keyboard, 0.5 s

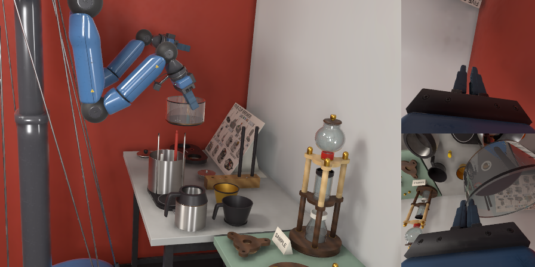R -1 380 1695, 47 86 19, -39 1 92, 6. L -52 230 2252, 85 20 48, -49 0 87, 13. Base. Camera 781, 2 28 96, 100 -7 0

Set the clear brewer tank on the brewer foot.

R> x5 B -28 0 -0.1
